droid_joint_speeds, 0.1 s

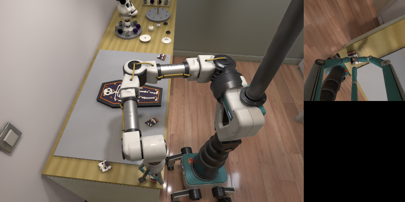R joints 97 3 -88 97 -88 92 -20, 381 157 52, 0 -1 -100, 39 -92 1, 26, tips 0 -20 199, 17 9 200, -17 10 200. Torso joints 290. Base. Camera 404 399 920, -4 -59 -80, -100 7 -1

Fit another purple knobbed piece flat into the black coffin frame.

[-0.01, 0.01, -0.02, 0.00, -0.01, -0.01, -0.01, 0.85, 0.000, 0.000, 0.000, 0.000, 0.000, 0.000, 0.000, 0.000, 0.000, 0.000, 0.000, 0.000, 0.00]
